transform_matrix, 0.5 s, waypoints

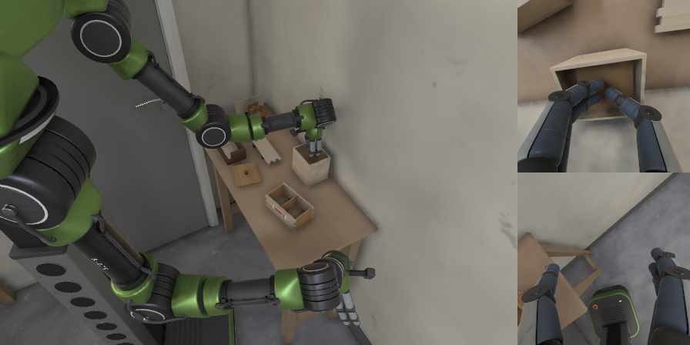R 590 -216 173, 42 0 -91, -23 -97 -11, 126, tips 0 -75 146, 12 74 147, -12 74 147. L 614 344 113, 1 -3 -100, -13 99 -3, 3, tips 0 10 145, 12 -9 147, -12 -11 147. Base. Camera 360 -572 1005, 4 68 -73, 99 -10 -4
right matrix: 0.878 -0.230 0.420 0.590 -0.254 -0.967 0.000 -0.216 0.406 -0.107 -0.907 0.173; gripper: 0.126; thumb: 0.000 -0.075 0.146; index: 0.012 0.074 0.147; middle: -0.012 0.074 0.147
left matrix: -0.991 -0.133 0.013 0.614 -0.133 0.991 -0.027 0.344 -0.009 -0.029 -1.000 0.113; gripper: 0.003; thumb: 0.000 0.010 0.145; index: 0.012 -0.009 0.147; middle: -0.012 -0.011 0.147
base: 0.000 0.000 0.000

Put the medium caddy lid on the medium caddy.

right matrix: 0.881 -0.235 0.411 0.591 -0.259 -0.966 0.004 -0.216 0.396 -0.110 -0.912 0.173
left matrix: -0.994 -0.110 0.009 0.612 -0.110 0.994 -0.028 0.343 -0.006 -0.029 -1.000 0.113; gripper: 0.000; thumb: 0.000 0.008 0.143; index: 0.012 -0.008 0.145; middle: -0.012 -0.009 0.145
